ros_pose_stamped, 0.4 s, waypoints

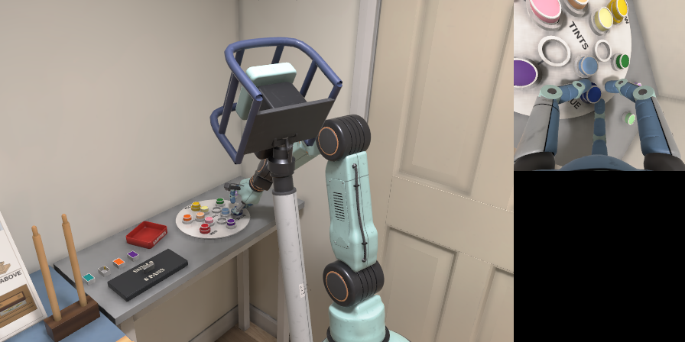R 517 64 39, 62 18 -76, 61 -72 33, 27, tips 0 -23 147, 16 9 145, -20 12 146. Base. Camera -656 670 787, 78 -46 -42, -51 -86 0
pose: {position: {x: 0.5172, y: 0.0645, z: 0.0389}, orientation: {x: 0.861, y: 0.372, z: 0.344, w: 0.042}}
gripper: {position: 0.0269}
thumb: {thumb_x: 0.0000, thumb_y: -0.0227, thumb_z: 0.1467}
index: {index_x: 0.0158, index_y: 0.0091, index_z: 0.1449}
middle: {middle_x: -0.0200, middle_y: 0.0123, middle_z: 0.1465}
base: {forward: 0.0000, left: 0.0000, turn_left: 0.000}

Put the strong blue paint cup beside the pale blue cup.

pose: {position: {x: 0.5173, y: 0.0644, z: 0.0385}, orientation: {x: 0.861, y: 0.372, z: 0.344, w: 0.042}}
gripper: {position: 0.0320}
thumb: {thumb_x: 0.0000, thumb_y: -0.0259, thumb_z: 0.1466}
index: {index_x: 0.0188, index_y: 0.0106, index_z: 0.1449}
middle: {middle_x: -0.0232, middle_y: 0.0140, middle_z: 0.1465}
